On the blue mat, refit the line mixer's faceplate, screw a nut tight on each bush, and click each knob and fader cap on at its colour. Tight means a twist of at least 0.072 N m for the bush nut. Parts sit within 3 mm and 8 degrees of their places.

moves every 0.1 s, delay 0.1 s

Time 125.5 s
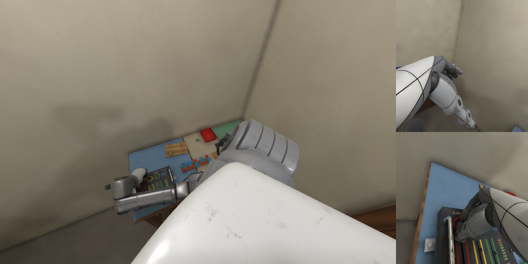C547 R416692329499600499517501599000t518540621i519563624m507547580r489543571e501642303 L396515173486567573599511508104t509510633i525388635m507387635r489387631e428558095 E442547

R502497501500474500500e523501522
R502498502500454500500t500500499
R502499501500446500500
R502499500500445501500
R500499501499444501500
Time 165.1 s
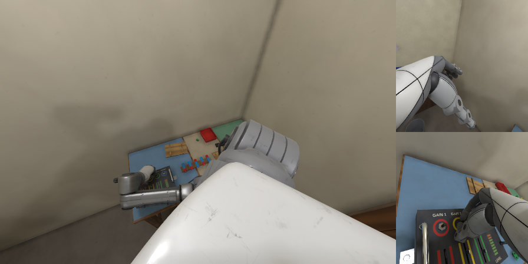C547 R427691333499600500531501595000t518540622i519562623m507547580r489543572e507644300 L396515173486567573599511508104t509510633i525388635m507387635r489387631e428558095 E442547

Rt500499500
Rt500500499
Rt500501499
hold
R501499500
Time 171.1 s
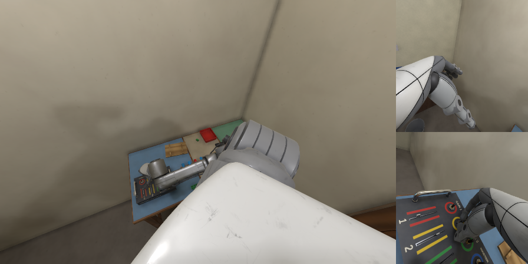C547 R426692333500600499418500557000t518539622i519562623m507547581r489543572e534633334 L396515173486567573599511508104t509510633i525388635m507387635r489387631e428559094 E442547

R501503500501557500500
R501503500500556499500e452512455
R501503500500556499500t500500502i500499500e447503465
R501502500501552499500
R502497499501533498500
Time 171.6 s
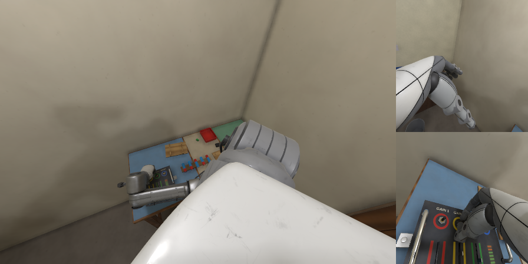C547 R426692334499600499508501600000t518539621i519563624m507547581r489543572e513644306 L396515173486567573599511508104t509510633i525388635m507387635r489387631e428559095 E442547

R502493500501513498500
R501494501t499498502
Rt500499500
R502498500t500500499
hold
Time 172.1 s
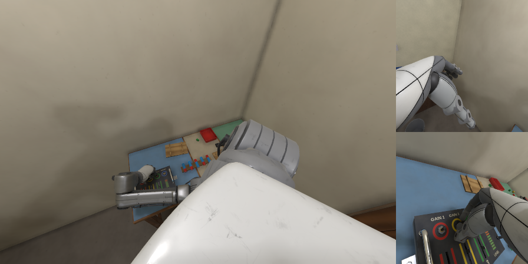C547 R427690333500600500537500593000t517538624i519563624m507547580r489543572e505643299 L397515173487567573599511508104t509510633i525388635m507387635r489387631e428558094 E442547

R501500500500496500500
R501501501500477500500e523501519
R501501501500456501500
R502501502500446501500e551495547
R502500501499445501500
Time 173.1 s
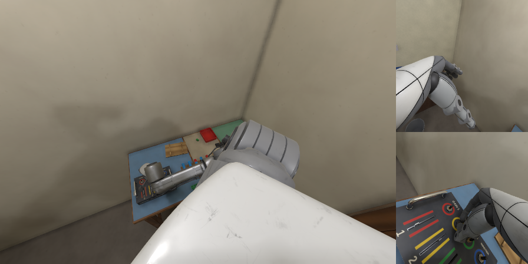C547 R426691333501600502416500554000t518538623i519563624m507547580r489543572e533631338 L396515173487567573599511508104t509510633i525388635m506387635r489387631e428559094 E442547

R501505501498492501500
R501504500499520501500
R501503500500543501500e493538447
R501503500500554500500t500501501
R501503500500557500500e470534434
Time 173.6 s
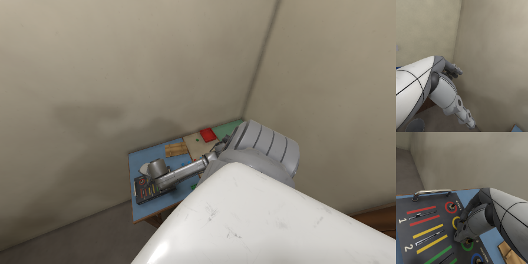C547 R426692334500600500417500556000t518538622i519562624m507547580r489543572e533632336 L396515173486567573599511508104t509510633i525388635m507387635r489387631e428559094 E442547

R502503499501557500500
R501503499501556499500e453517443
R501503499501556499500
R501502500501553499500t500499502
R501499499501533499500e465497477
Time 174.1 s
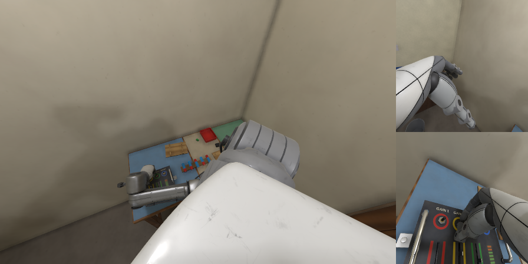C547 R426692334499600499508501600000t518540621i519562624m507547580r489543572e513644305 L396515173486567573599511508104t509510633i525388635m506387635r489387631e428559095 E442547

R501496500501508499500
R502496502501479499500
R503497502500457500500e541501533
R503498501500447500500t500500499
R502499500500444500500e548488553
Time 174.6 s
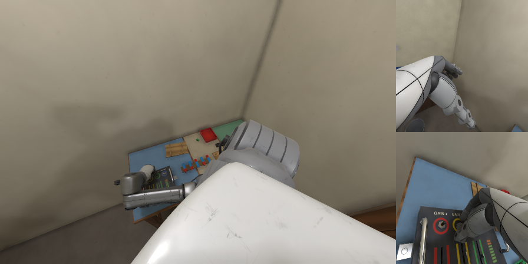C547 R427691334500600500504500600000t518538623i519563624m507547580r489543572e515644306 L397515173487567573599511508104t509510633i525388635m507387635r489387631e429558094 E443547

R501500500499444501500
R500500501499444501500e536471562
R500499501499444501500
R501499501499448501500e514457563
R502501501498468501500
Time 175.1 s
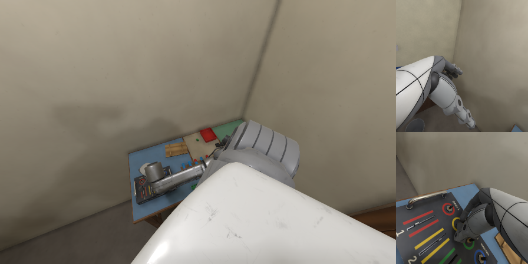C547 R426691333501600502415500553000t518539622i519563624m507547580r489543572e534632337 L396515173487567573599511508104t509510633i525388635m506387635r489387631e428559094 E442547

R501504501498493501500
R501504499499521501500
R501503499500544500500
R502503499500554500500e481540434
R501503499500556500500t500499502
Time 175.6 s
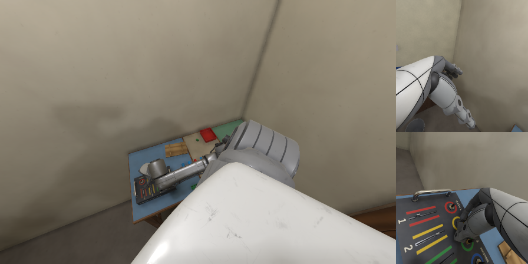C547 R426692334500600500418500557000t518540621i519563624m507547580r489543572e534633334 L396515173486567573599511508104t509510633i525388635m507387635r489387631e428559094 E442547

R501503500501556500500e459524438
R502503499501556499500
R501503499501556499500e446507450
R501502499501553499500t500499503
R501499499501533499500
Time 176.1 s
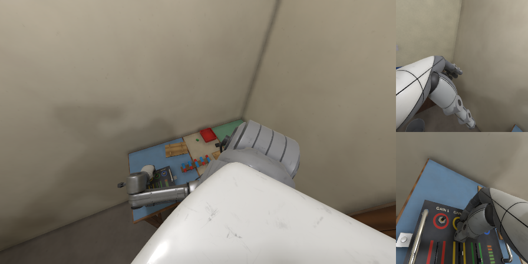C547 R426692334499600499508501600000t518540621i519562624m507547580r489543572e513644304 L396515173486567573599511508104t509510633i525388635m507387635r489387631e428559095 E442547

R501496500501508499500
R502496502501480499500t499497502
R502498502501457499500t500498500e541501534
R503499501500447500500t500500499
R502499500499444500500t500501498e550489553
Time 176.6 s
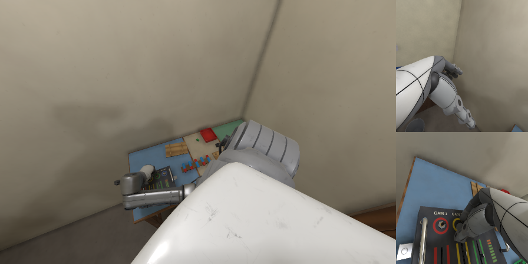C547 R427691334500600501504499600001t517538624i519563624m507547580r489543572e514644304 L397515173487567573599511508104t509510633i525388635m506387635r489387631e429558094 E443547

R501499500499444501500
R500499501499445501500e537472563
R500499501499444501500
R501499501499448501500
R502502501498468501500
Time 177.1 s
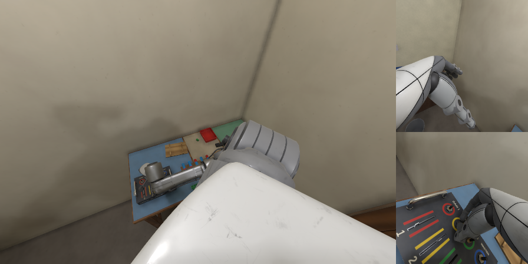C547 R426691333501600501415500553000t518539622i519562624m507547580r489543572e534632335 L396515173487567573599511508104t509510633i525388635m506387635r489387631e428559094 E442547

R501504501498493501500
R501504500499521501500e498518474
R501503499500544501500e491535447
R501503499500554500500
R501503499500556500500t500501502
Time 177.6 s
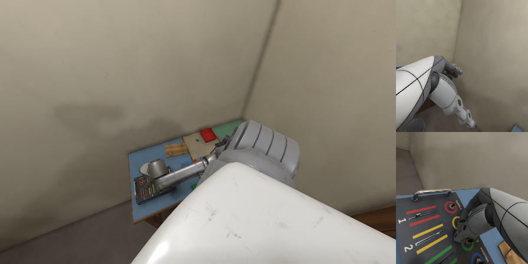C547 R426692334500600500418500557000t518539621i519563624m507547580r489543572e534633333 L396515173486567573599511508104t509510633i525388635m507387635r489387631e428559094 E442547

R501503500501557500500t500500502e459524437
R502503500501557499500e451512457
R501503500501557499500e446504465
R501502500501552499500i500500499
R502497499501532499500t500499502
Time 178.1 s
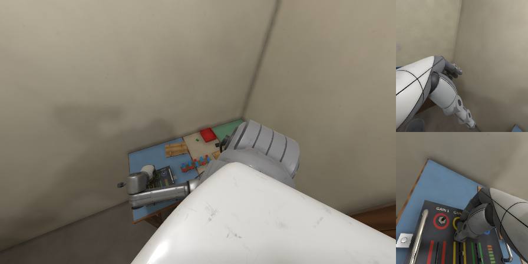C547 R426692334499600499508501600000t518540621i519563624m507547580r489543572e513644306 L396515173486567573599511508104t509510633i525388635m507387635r489387631e428558095 E442547

R502493500501513499500
R502493501501503499500t500499502
Rt500500499i500500501
hold
hold
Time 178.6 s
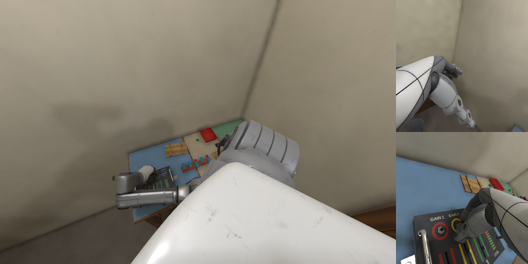C547 R427690333500600500536500593000t518538624i519563623m507547581r489543572e505643299 L397515173487567573599511508104t509510633i525388635m507387635r489387631e428558094 E442547

R500500501500477500500
R500501502500454500500e544500537
R502501502500445500500
R503501501499444500500e549487554
R502501501499444501500
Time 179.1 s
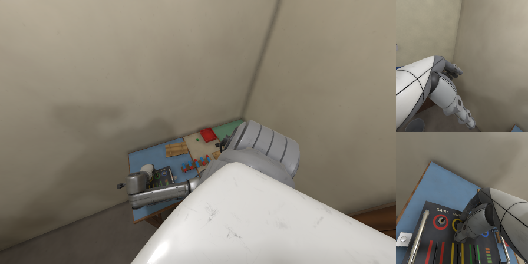C547 R426690334501600501483499599000t518539622i519563624m507547581r489543572e519643312 L397515173487567573599511508104t509510633i525388635m506387635r489387631e429558095 E443547

R501500500499444501500e536470562
R500499500499444500500
R501500501498449500500
R502502501498468501500
R502504501498492502500e502492509
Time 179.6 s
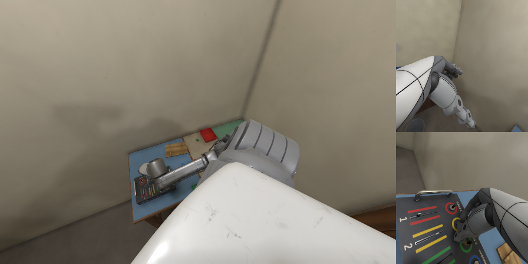C547 R426691333501600502407501537000t518539622i519563624m507547581r489543572e534627343 L396515173487567573599511508104t509510633i525388635m507387635r489387631e428559094 E442547

R502504500499521501500e500518476
R502503500499544500500e493537448
R502503499500554500500
R501503499501556500500t500499502e470535434
R501503499501556500500
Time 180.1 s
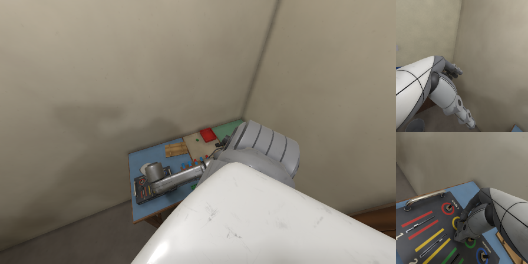C547 R426692334500600499431500573000t518539621i519563624m507547581r489543572e531636329 L396515173486567573599511508104t509510633i525388635m507387635r489387631e428559094 E442547

R501502499501556499500e452517443
R501503499501556499500
R501502499501553499500t500499502
R502499499501533498500
R501496500501508498500e489498497
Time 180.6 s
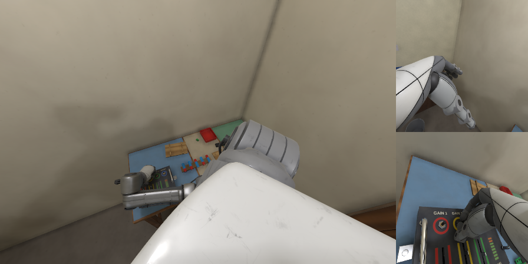C547 R426692334498600499526501596000t518540622i519563624m507547581r489543572e508644300 L396515173486567573599511508104t509510633i525388635m507387635r489387631e428558095 E442547

R502496502501480500500e519500518
R502497502500457500500e542500534
R503499501500446500500t500500499
R502499500500444500500e549488552
R501500500499444500500
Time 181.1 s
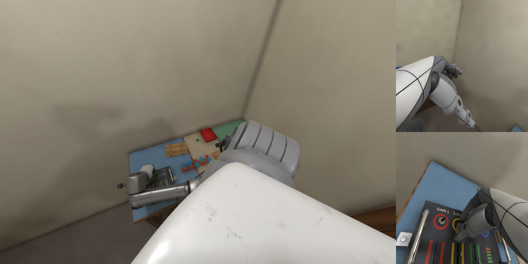C547 R426691334500600501483500599001t518538623i519563624m507547581r489543572e519643310 L397515173487567573599511508104t509510633i525388635m507387635r489387631e428558094 E442547

R500500501499445501500e536471563
R500499501499444501500
R501499501498448501500
R502501501498468501500
R502504501499492501500
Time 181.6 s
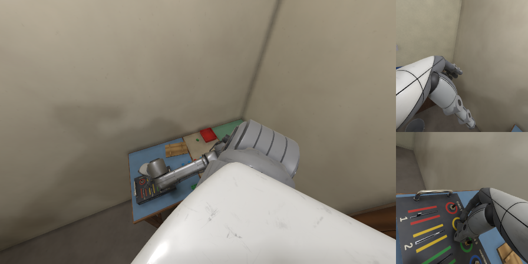C547 R426692333501600501407500537000t518539622i519563624m507547581r489543572e535627343 L396515173487567573599511508104t509510633i525388635m506387635r489387631e428559094 E442547

R501503499499521501500e499519475
R501503499499544501500
R501502500500554501500
R502501500501556500500e469532435
R501501500501556499500t500502500
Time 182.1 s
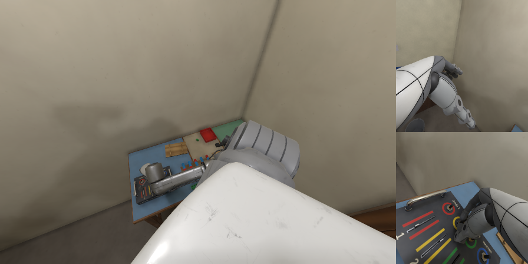C547 R426692334499600499431500573001t518538622i519563624m507547581r489543572e532637327 L396515173486567573599511508104t509510633i525388635m507387635r489387631e428559094 E442547

R501501500501557499500
R502501500501557499500e446507450
R502501499501552499500
R501498499501533499500t501503500i500500499
R501494500501509499500
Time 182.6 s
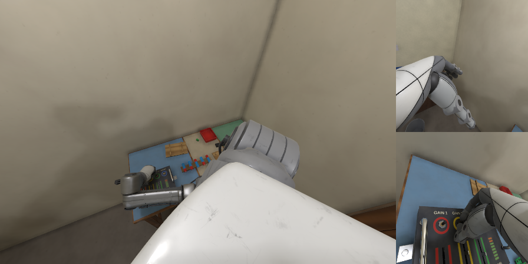C547 R427692334499600499526501597001t517538623i519562624m507547581r489543572e508644299 L396515173486567573599511508104t509510633i525388635m507387635r489387631e428559095 E442547

R502494502501479500500
R502497502500456500500e543501534
R503500501500447500500t500500499i500500501
R503500501500445500500e549489553
R501499501500444500500
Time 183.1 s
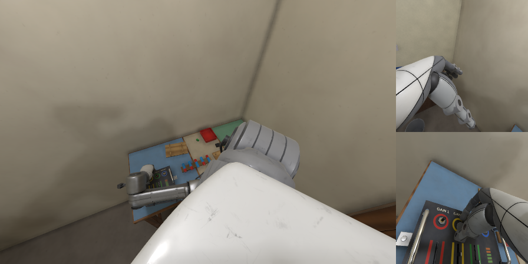C547 R426691334500600500483500599000t518539623i519563623m507547581r489543572e519644309 L397515173487567573599511508104t509510633i525388635m507387635r489387631e428559094 E442547

R500499501499444501500e537472563
R500499500498444501500
R501499501498448501500
R502502501498468501500
R502504501499492501500
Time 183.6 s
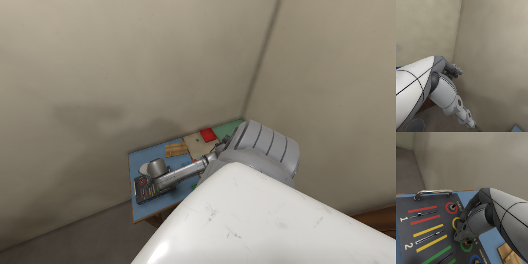C547 R426691333501600501407500537000t518539622i519563624m507547581r489543572e535628341 L396515173487567573599511508104t509510633i525388635m507387635r489387631e428559094 E442547

R501503500499521501500e498518475
R501502499499544501500t500499501
R501502499500554500500e480539434
R501502499501556500500
R501502500501557500500t500499502e458524438
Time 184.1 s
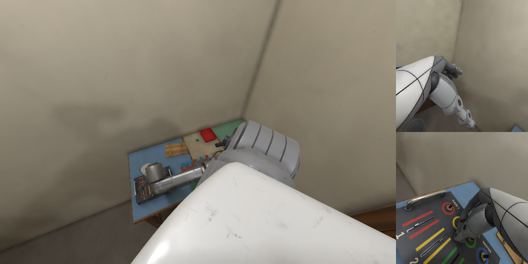C547 R426692334500600499431500572000t518539621i519563624m507547581r489543572e532637326 L396515173486567573599511508104t509510633i525388635m507387635r489387631e428559094 E442547

R502503499500557499500e451512456
R501502500501556499500e446504464
R501501500501552499500
R502497499501533499500t500499502
R502493499501512498500
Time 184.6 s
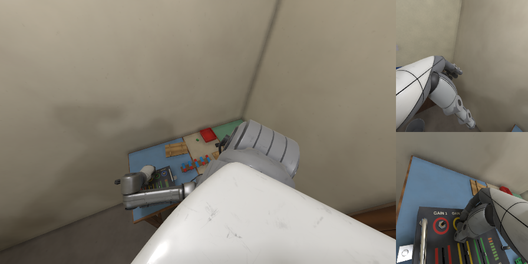C547 R426692334498600499526501596000t518539622i519563624m507547581r489543572e508644301 L396515173486567573599511508104t509510633i525388635m507387635r489387631e428558095 E442547

R501493500
R502496500t500501499
hold
hold
R500500501500477500500e521501519
